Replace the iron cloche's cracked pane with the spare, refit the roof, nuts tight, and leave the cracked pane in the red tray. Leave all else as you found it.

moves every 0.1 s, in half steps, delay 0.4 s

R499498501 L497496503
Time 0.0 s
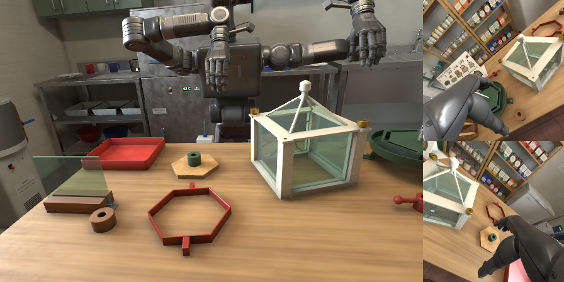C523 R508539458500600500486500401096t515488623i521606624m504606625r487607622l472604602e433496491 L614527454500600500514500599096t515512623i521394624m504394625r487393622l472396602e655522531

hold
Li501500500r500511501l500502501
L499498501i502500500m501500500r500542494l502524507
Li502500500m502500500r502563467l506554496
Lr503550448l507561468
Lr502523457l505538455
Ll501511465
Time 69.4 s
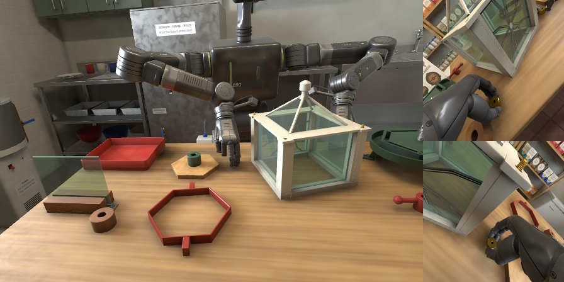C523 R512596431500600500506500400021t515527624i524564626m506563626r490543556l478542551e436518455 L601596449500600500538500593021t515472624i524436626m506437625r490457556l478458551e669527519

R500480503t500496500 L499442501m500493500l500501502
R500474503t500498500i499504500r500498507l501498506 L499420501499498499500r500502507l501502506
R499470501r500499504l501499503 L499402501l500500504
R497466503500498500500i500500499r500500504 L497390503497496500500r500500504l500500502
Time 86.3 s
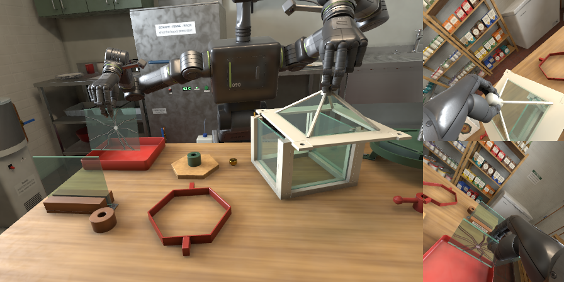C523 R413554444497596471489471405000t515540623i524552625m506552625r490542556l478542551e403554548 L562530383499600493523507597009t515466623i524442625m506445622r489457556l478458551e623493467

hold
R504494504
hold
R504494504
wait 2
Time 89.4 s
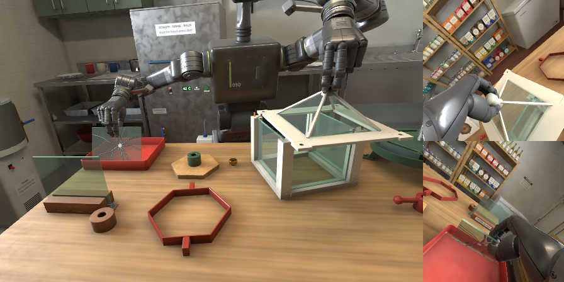C523 R413573448495591458488458410003t515536623i524554625m506554625r490543556l478542551e411554566 L562530383499600493523507597009t514467624i523442625m505445622r489457556l478458551e622493467

R505528520504500499500m500504500r500500503l501497504e500460511
R505528517504500499500r500500502l501498503e498468507
R504528516504500499500t501501500r500500502l501500504e497472503
R502528517t501503500r500500502e498472504
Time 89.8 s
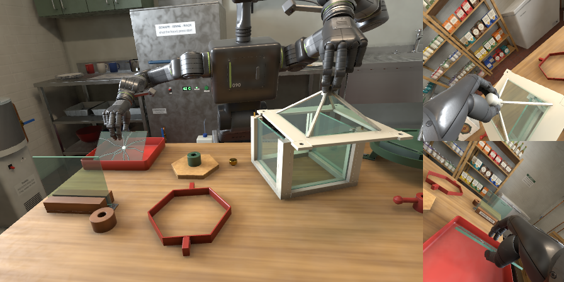C523 R414578454495592461488461409035t515519624i524569626m506569625r490540561l478541554e412547572 L562530383499600493523507597009t514467624i523442625m505445622r489457556l478458551e623493467

R502528514504500502500t501505500r500500502e496476498
R502528514504500502500t500506500e497486497
R504526513506500500500t500507500
R504524516507500499500t500507500
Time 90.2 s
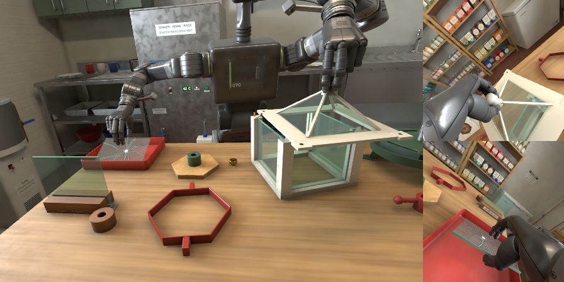C523 R415585457496593464488464407043t515513624i523571625m506571625r490541564l479539559e413540574 L562530383499600493523507597009t514467624i523442625m505445622r489457556l478458551e622493467

R504518519507500499500
R504512519507500499500t500504500
R504506519507500499500t499504500
R504502516507500499500
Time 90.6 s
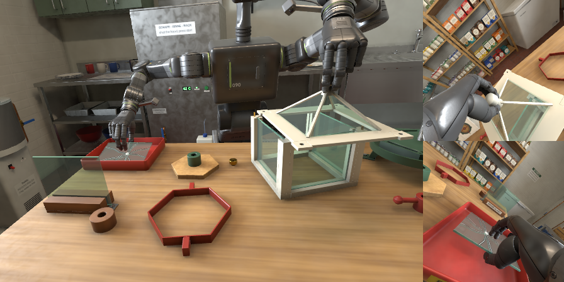C523 R415591459496594467488467406038t515518624i523571625m506571625r490540566l479539560e412537575 L562530383499600493523507597009t514467624i523442625m505445622r489457556l478458551e622493467

R504500516507500499500
R502500514506500500500t500501500
R502500511t500499500
R501498507503500500500
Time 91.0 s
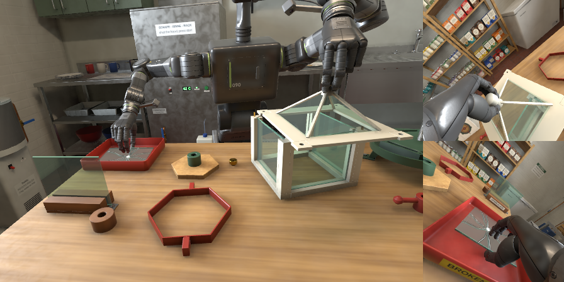C523 R415594462497596471488471405035t515521624i523571625m506571625r490540566l479539560e412535575 L562530383499600493523507597009t514467624i523442625m505445622r489457556l478458551e622493467

hold
R501498501t500499500
hold
R501494501t500503500i500497500m500497500
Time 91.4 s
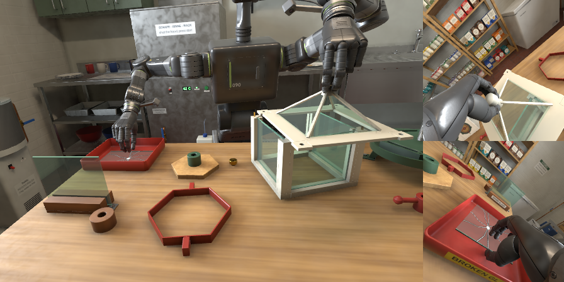C523 R416594465497597475488475404032t515524624i523571625m506571625r490540566l479539560e413532576 L562530383499600493523507597009t514467624i523442625m505445622r489457556l478458551e622493467

R501484501t500505500i500495500m500495500
R503468503i500495500m500495500e499466499
R501438501t501507499i500497499m500497499e499434496
R500416494t502523493i499489497m500489496r500500498l500500498e499420490
